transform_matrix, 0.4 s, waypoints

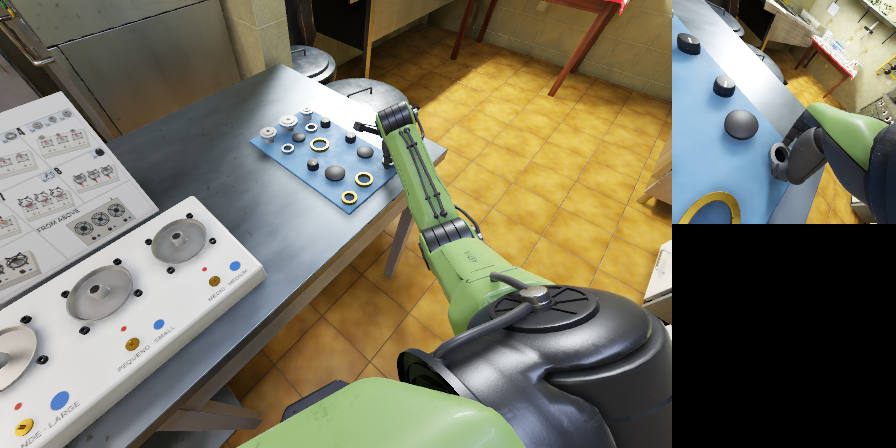R 613 -443 24, 0 0 -100, 65 -76 0, 17, tips 15 24 124, 15 70 125, 7 43 68, -10 41 60. Base. Head -26 54. Camera 116 -32 585, 52 -25 -81, -44 -90 0
matrix: 0.759 0.651 -0.003 0.613 0.651 -0.759 0.000 -0.443 -0.002 -0.002 -1.000 0.024; gripper: 0.017; thumb: 0.015 0.024 0.124; index: 0.015 0.070 0.125; middle: 0.007 0.043 0.068; ring: -0.010 0.041 0.060
base: 0.000 0.000 0.000
head: -0.451 0.951

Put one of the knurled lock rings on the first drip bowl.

matrix: 0.758 0.652 -0.002 0.613 0.652 -0.758 0.002 -0.443 0.000 -0.002 -1.000 0.032; gripper: 0.003; thumb: 0.017 0.049 0.116; index: 0.018 0.046 0.117; middle: 0.007 0.043 0.064; ring: -0.010 0.042 0.057
head: -0.450 0.951
